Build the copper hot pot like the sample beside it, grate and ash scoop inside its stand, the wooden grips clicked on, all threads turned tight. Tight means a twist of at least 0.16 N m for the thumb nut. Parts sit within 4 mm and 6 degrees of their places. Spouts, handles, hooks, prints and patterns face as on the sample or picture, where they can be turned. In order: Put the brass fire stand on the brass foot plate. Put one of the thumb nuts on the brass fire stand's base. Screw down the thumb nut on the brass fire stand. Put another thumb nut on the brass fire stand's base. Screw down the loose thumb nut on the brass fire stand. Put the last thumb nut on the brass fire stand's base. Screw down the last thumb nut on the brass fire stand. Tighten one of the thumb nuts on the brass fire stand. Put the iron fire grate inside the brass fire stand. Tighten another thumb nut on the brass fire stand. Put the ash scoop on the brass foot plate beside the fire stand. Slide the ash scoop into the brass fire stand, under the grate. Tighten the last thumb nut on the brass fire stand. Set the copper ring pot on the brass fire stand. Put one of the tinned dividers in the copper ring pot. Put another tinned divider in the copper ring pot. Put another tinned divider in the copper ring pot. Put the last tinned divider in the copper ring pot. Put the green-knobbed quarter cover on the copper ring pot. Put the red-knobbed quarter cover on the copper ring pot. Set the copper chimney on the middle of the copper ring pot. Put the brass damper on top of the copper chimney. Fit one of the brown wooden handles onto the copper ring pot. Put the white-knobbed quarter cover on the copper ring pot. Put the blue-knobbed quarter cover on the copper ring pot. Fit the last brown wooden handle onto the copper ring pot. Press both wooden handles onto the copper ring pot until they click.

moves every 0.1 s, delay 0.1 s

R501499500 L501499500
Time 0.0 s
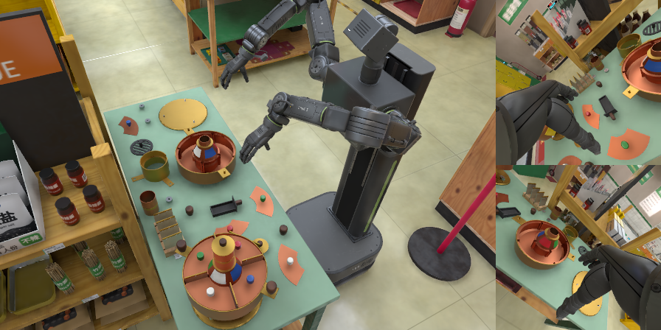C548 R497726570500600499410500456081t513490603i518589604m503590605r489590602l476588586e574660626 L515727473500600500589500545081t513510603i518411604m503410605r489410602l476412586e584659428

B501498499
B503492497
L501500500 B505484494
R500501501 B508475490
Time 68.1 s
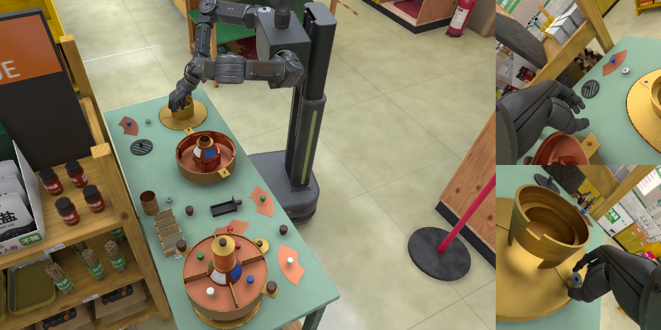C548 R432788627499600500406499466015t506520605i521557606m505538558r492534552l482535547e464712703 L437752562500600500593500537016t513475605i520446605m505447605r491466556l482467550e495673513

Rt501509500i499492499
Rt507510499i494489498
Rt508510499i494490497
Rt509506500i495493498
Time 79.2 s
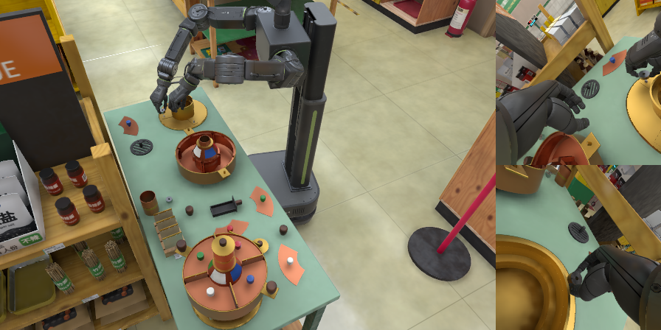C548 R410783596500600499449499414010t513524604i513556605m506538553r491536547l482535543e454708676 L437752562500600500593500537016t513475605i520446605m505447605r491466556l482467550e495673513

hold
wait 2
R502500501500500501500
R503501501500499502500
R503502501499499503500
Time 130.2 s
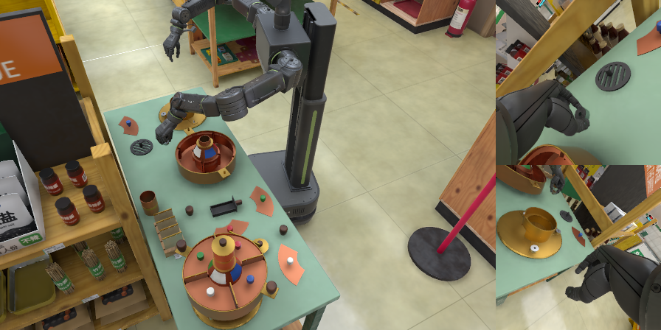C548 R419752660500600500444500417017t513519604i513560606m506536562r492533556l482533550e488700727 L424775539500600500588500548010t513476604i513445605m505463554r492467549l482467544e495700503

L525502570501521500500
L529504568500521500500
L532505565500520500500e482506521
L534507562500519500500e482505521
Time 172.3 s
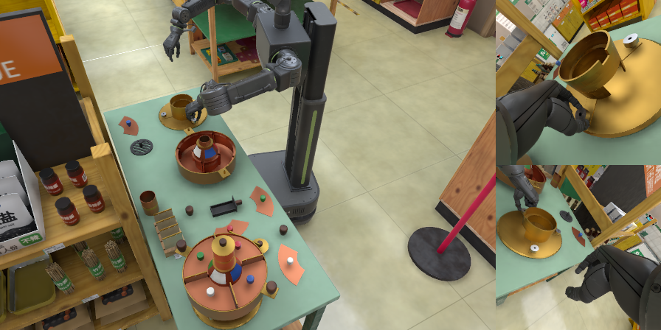C548 R419752661500600500444500417017t513519604i513560606m506536562r492533556l482533550e488699727 L447788586498600498600502500010t512476604i513445605m506463560r492467555l482468549e482709520

Lt497486497i505512496
Lt498485497i503513496
Lt499485498i501513497
Lt501485498i500512497
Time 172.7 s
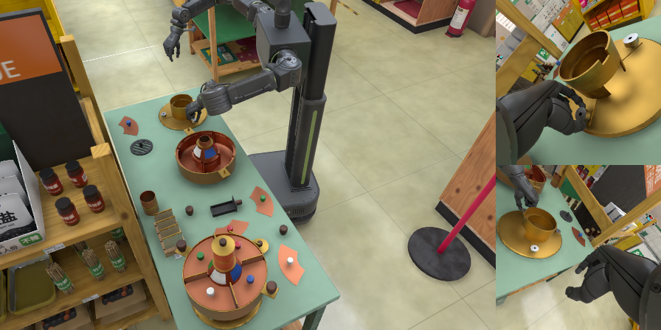C548 R419752661500600500444500417017t513519604i513560606m506536562r492533556l482533550e488699727 L447788586498600498600502500006t504475604i522448605m506463560r492467555l482468549e482709520

Lt497495500i503502500
Lt496498499i504500499
Lt495499499i504498500
Lt498502499i501496500
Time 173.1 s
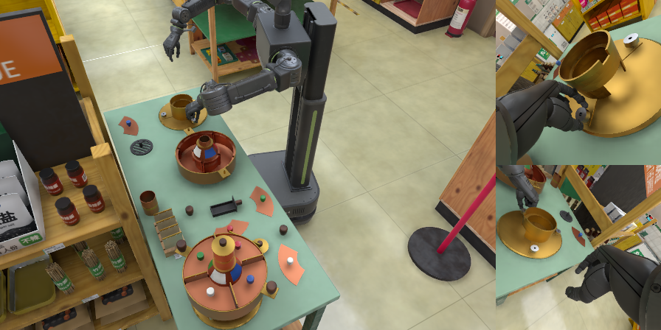C548 R419752661500600500444500417017t513519604i513560606m506536562r492533556l482533550e488699727 L447788586498600498600502500004t499473604i526449605m506463560r492467555l482468549e482709520

Lt505505500i496494500
Lt511507500i489493500
Lt514506500i486495500
Lt511501500i490499500
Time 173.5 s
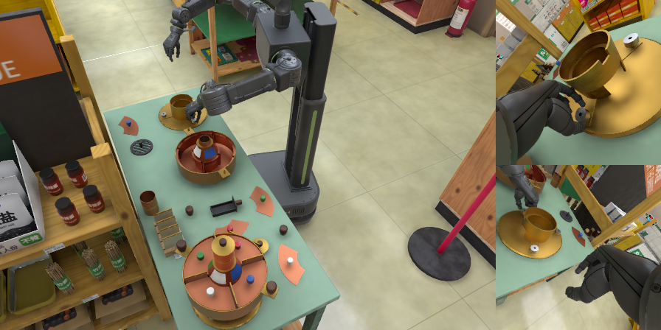C548 R419752661500600500444500417017t513519604i513560606m506536562r492533556l482533550e488699727 L447788586498600498600502500015t508479604i517441605m506463560r492467555l482468549e482709520

Lt506495499i496505499
Lt502489498i501511498
Lt501487497i502513497
Lt498489498
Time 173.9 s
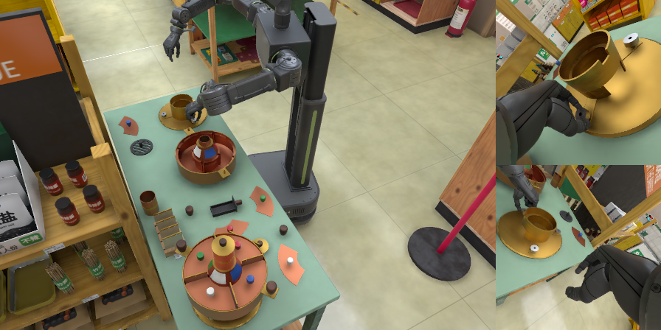C548 R419752661500600500444500417017t513519604i513560606m506536562r492533556l482533550e488699727 L447788586498600498600502500010t514477604i513445605m506463560r492467555l482468549e482709520

Lt498489497
Lt497488497i503511497
Lt497488497i504512497
Lt496487497i504512497
Lt496486497i504513497
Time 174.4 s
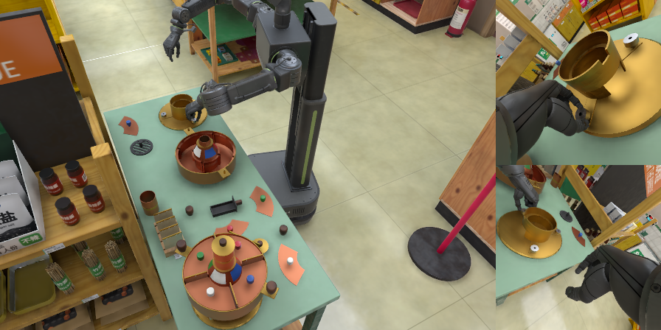C548 R419752661500600500444500417017t513519604i513560606m506536562r492533556l482533550e488699727 L447788586498600498600502500010t511476604i516445605m506463560r492467555l482468549e482709520

Lt496485498i503513497
Lt497484498i502513497
Li499513496
Lt498489498i499508498
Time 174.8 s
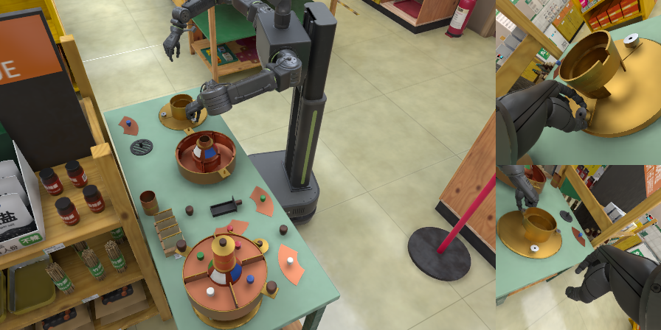C548 R419752661500600500444500417017t513519604i513560606m506536562r492533556l482533550e488699727 L447787586498600498600502500007t507475606i523448606m506463560r492467555l482468549e482709520

Lt494494498i502503499
Lt491498498i505499499
Lt493499498i503498499
Lt500503499i498494500
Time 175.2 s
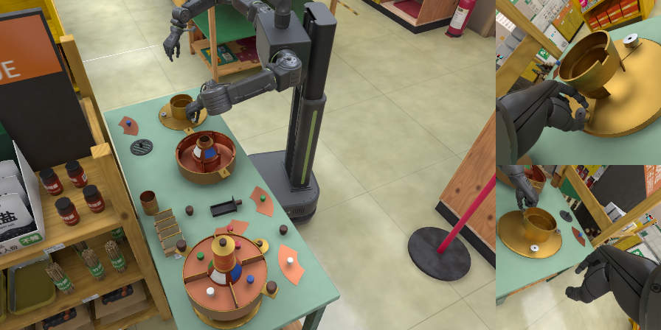C548 R419752661500600500444500417017t513519604i513560606m506536562r492533556l482533550e488699727 L447788586498600498600502500005t500474605i527449605m506463560r492467555l482468549e482709520

Lt508506500i491493501
Lt513506500i488493501
Lt499500500i501500500
Lt501500500i499500500m500500501
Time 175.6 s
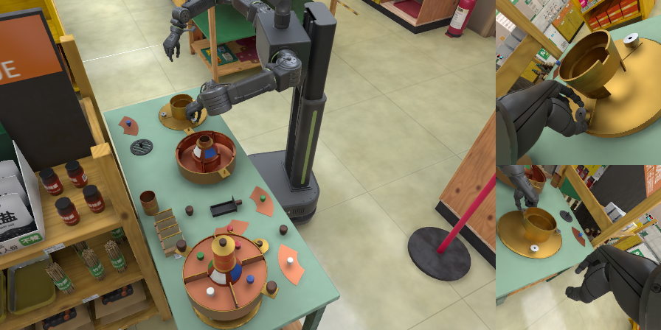C548 R419752661500600500444500417017t513519604i513560606m506536562r492533556l482533550e488699727 L447788586498600498600502500015t508479604i518441606m506463560r492467555l482468549e482709520

Lt505502500i495499500m500500503r500499501l500499501
hold
L501498499
L501492499i498500500
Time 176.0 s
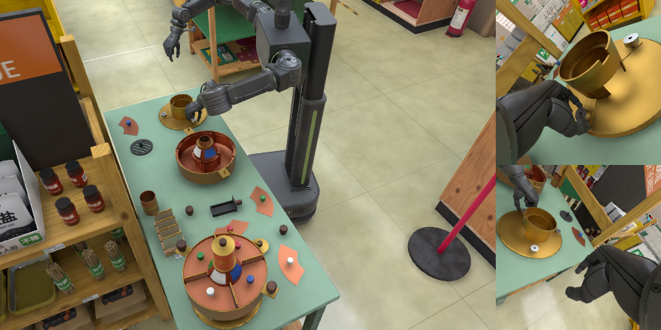C548 R419752661500600500444500417017t513519604i513560606m506536562r492533556l482533550e488699727 L447788586498600498600502500016t512481605i514440606m506463562r492467556l482467550e482709520

L501484499
L501473500
L501465500
L501463500e503474495
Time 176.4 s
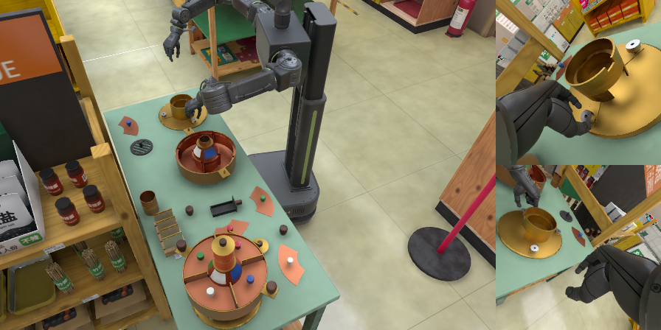C548 R419752661500600500444500417017t513519604i513560606m506536562r492533556l482533550e488699727 L447782586498600498600502500017t513481605i513440606m506463563r492466556l482467550e482707519

L501466499
L501473499
L501481499
L501489499
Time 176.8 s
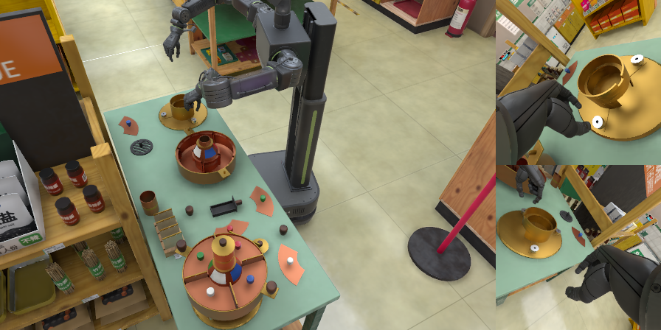C548 R419752661500600500444500417017t513519604i513560606m506536562r492533556l482533550e488699727 L447771586498600498600502500017t513481605i513440606m506463563r492466556l482467550e483699518

hold
hold
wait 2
Lt500502500i500497500m500500501
Lt500510501i500489501m499498513
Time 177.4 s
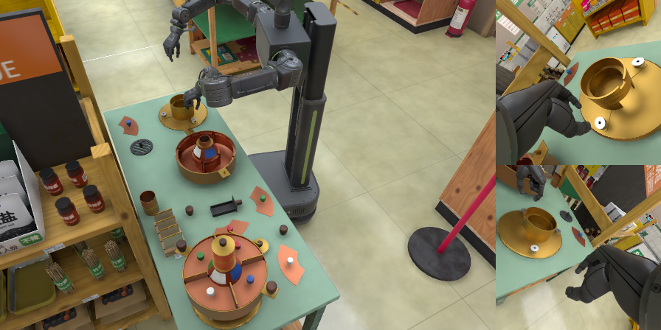C548 R419752661500600500444500417017t513519604i513560606m506536562r492533556l482533550e488699727 L447770586498600498600502500017t513481605i513440606m506463563r492466556l482467550e483698517

Lt500520501i503482501m498483533
Lt500523500i506477499m498463539
Lt501517498i505485498m500456526
Lt500511498i504490498m502468509
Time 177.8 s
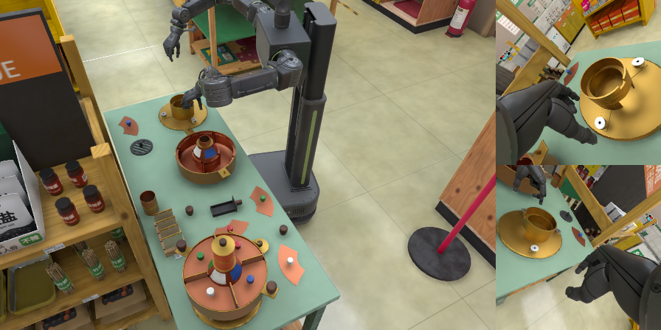C548 R419752661500600500444500417017t513519604i513560606m506536562r492533556l482533550e488699727 L447770586498600498600502500063t512503605i517417606m503438602r492466556l482467550e483698517

Lm502482500
Lm501490499
Rt500501500i500497500 L501499500t500498501i501500500m500502500
R501502495t500505500i500494500 L498496500500501500500t500492501i500507500m500510500
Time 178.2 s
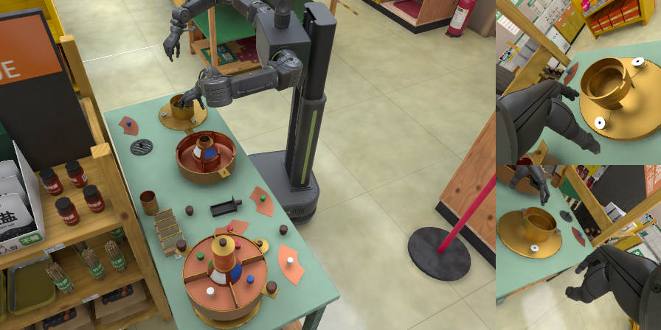C548 R419752661500600500444500417016t513519604i513559606m506536562r492533556l482533550e488699727 L447770586498600498600502500081t512510604i520413605m505413605r492466556l482467550e483698517

R501506490500501500500i500493500 L494491502500502500500t500487501i500511500m500512500
R500514480500502500500t500504500i501493500 L482486504501506500500i500510500m500512500
R500522470500504500500t500504500i501493500 L469483507501510500500i500510500m500512500
R499531459500505500500t500504500i501493500 L454483510501515499500t500497499i500511500m500512500e496487509
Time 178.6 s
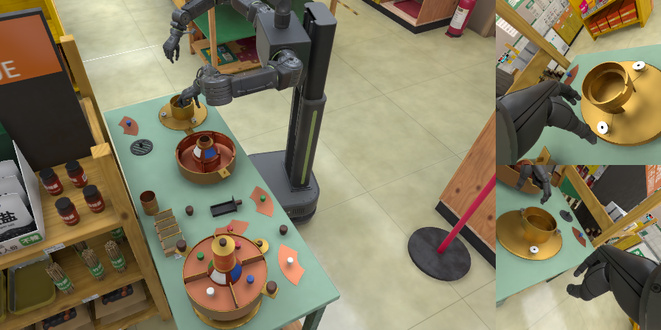C548 R419755657500600500443500418008t513524604i513552606m506536562r492533556l482533550e487699726 L443768587498600498600502496058t512497607i520425606m505427605r492466556l482467550e483697518

R499536451500506500500t500504500i501493499 L444484513501518499500t500497499i500510500m500505500e492488516
R499540447500506501500t500504500i501494499 L438492515501520499500t500492499i500504500m500504500e488495522
R499541446500506501500t499504500 L436501515502520500500t500491500i500504500e485506526
R499541447500506501500t500504500i500498500 L444518513502518500500t500491500m500502500e484518527
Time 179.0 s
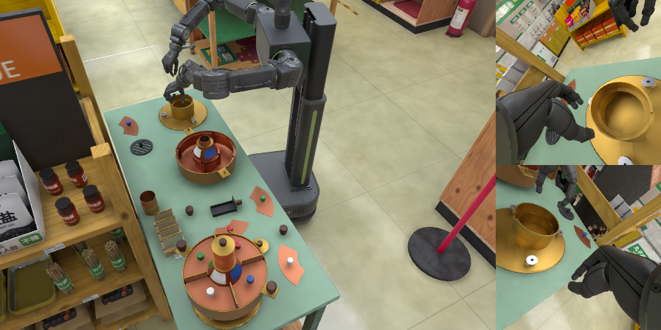C548 R418767642500600500438500422000t513528604i514543605m506536562r492533556l482533550e477700718 L426764592500600499597500477043t513491605i520435606m505436605r492466556l482467550e481693522

R499541450500506500500t500505500 L455533510502514501500t500498499i500504499m500503499r499500499e485528526
R500537456499505500500t500505500 L471541507501510501500i500501500m500501500r499500500e488531522
R500533464499504501500t500505500 L484542504t500498500e491530517
R501526475t500503499i500496499l501500500 L493535501
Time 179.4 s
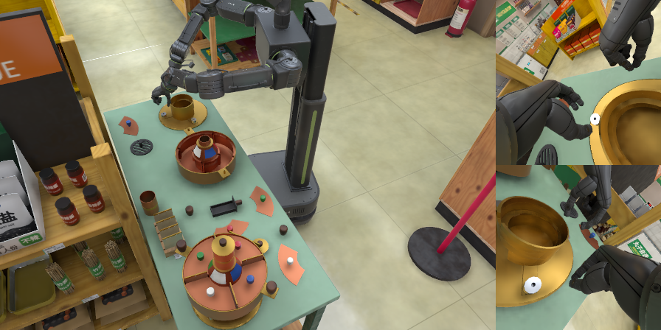C548 R417780627501600500433501425000t513533605i514543606m506536562r492533556l482533550e466705706 L411773596501600500593500462036t513486604i520438605m505438605r491466556l482467550e477700531

R501520484500502501500t501505498i501494498m500500499r500501499l501500499 L498527500500501501500
R501513492m500500497r500500498l501500498 L500516500t500499500
Rr500500497l500500498
Rm500500497l500500498
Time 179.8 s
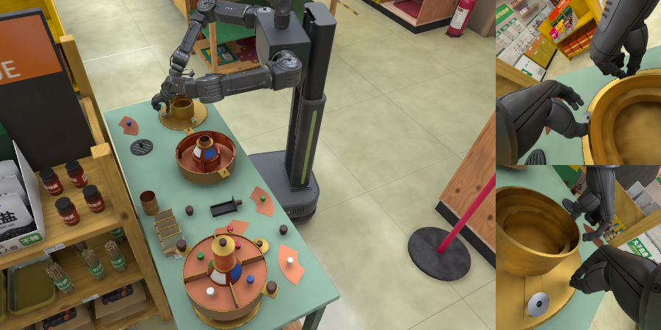C548 R417786622500600500432500427000t513533604i514542605m506537560r492534554l482533548e463710700 L410782596500600500592500461033t513484605i520438606m505438605r491466556l482467550e475706533

Rr500501498
Rm500500498l500501499
Rr500501499
L502501499
R501501499t500504498r500500499 L501503499
R501503499i501496498 L501507499
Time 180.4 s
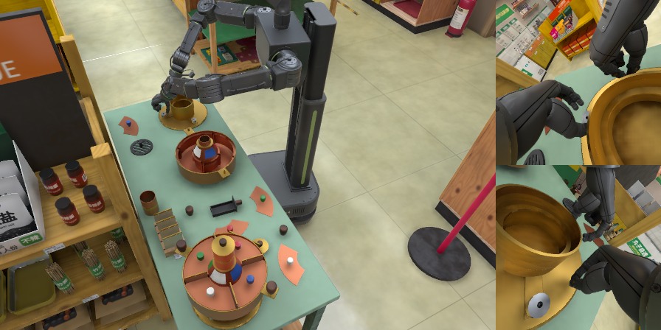C548 R417787622500600500432500427000t513533604i514542605m506537557r492535552l482534546e462711700 L410782596500600500592500461033t513484605i520438606m505438605r491466556l482467550e475707533

R501505499 L501511500
R501507500 L501513500
R501509500 L501512500
R501509500 L501508499
